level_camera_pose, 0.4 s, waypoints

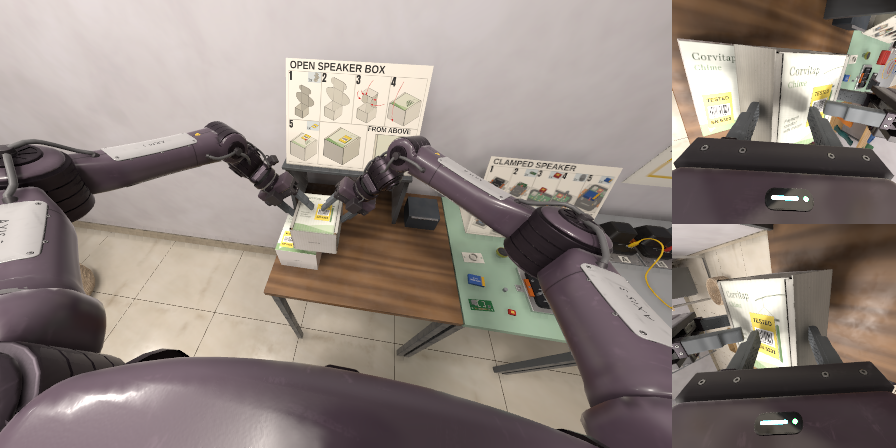R -4 518 445, -60 80 8, 79 60 -11, 63. L -106 517 457, 60 79 -8, 79 -61 -11, 64. Base. Head 10 52. Camera 746, 0 79 61, 100 0 0
R499630361440580508579560489063 L474629364560579492579439489064 B500500500 E500500

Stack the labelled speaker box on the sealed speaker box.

R481629362439579509578562488062 L458629365561578491578438488063
